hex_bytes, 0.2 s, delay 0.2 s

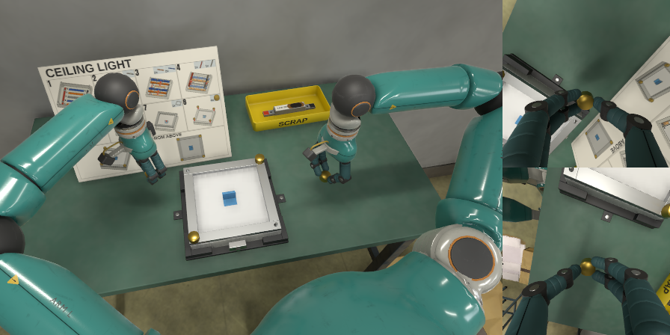R 182 616 431, 1 100 0, -55 0 84, 14, tips 0 -16 145, 12 15 146, -12 16 147. L -228 623 439, 0 100 0, -72 0 69, 15, tips 0 17 145, 12 -15 146, -12 -14 146. Base. Camera 738, 1 81 59, 100 -1 0

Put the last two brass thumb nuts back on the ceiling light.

A168AE7F47FD7FC34FFFB80080080080080080080080080071B74B7F87ED7FC35DFEC800800800800800800800800800800800800
